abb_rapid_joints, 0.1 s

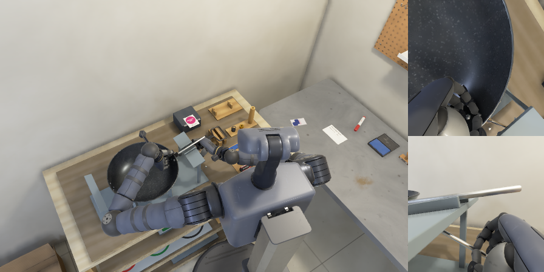R joints 34 23 -70 98 -23 -31 104, 533 91 106, 30 69 -66, 88 6 47, 0, tips 18 40 106, 19 55 108, 7 45 63, -11 43 56, -22 42 51. L joints 30 59 -34 119 70 -77 143, 484 205 177, 28 -82 -49, -7 -53 85, 0, tips 19 -35 106, 19 -54 108, 7 -45 63, -10 -42 56, -22 -41 51. Torso joints 729. Base. Camera -417 386 1478, 58 -22 -78, -33 -94 2
T_ROB_R: MoveAbsJ [34.2,23.4,-70.5,98.2,-23.3,-31.3,104.1], vmax, fine, tool0;
T_ROB_R: g_MoveTo 0.0;
T_ROB_R: Set_thumb [17.7,39.9,105.5];
T_ROB_R: Set_index [18.8,54.5,107.5];
T_ROB_R: Set_middle [6.9,44.9,62.9];
T_ROB_R: Set_ring [-10.5,43.1,56.3];
T_ROB_R: Set_little [-22.1,42.0,51.2];
T_ROB_L: MoveAbsJ [29.7,59.2,-34.3,119.3,69.9,-76.7,143.2], vmax, fine, tool0;
T_ROB_L: g_MoveTo 0.0;
T_ROB_L: Set_thumb [18.7,-35.4,106.3];
T_ROB_L: Set_index [18.8,-54.2,107.7];
T_ROB_L: Set_middle [6.6,-44.7,62.8];
T_ROB_L: Set_ring [-10.4,-41.8,56.3];
T_ROB_L: Set_little [-21.8,-41.5,51.0];
Set_torso [728.9];
Set_base [0.0,0.0,0.0];

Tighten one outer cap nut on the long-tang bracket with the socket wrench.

T_ROB_R: MoveAbsJ [49.7,26.3,-82.3,97.7,4.0,-31.1,98.2], vmax, fine, tool0;
T_ROB_R: Set_thumb [21.8,64.9,87.5];
T_ROB_R: Set_index [27.9,25.3,75.5];
T_ROB_R: Set_ring [-9.9,42.5,55.8];
T_ROB_R: Set_little [-21.7,42.1,51.2];
T_ROB_L: MoveAbsJ [24.9,62.6,-34.9,123.8,59.7,-66.0,136.1], vmax, fine, tool0;
T_ROB_L: Set_thumb [18.5,-41.4,103.6];
T_ROB_L: Set_index [19.9,-48.4,105.1];
T_ROB_L: Set_middle [6.6,-44.7,62.7];
T_ROB_L: Set_ring [-10.6,-42.1,56.1];
T_ROB_L: Set_little [-21.1,-40.7,51.7];
Set_base [-0.1,0.0,0.0];
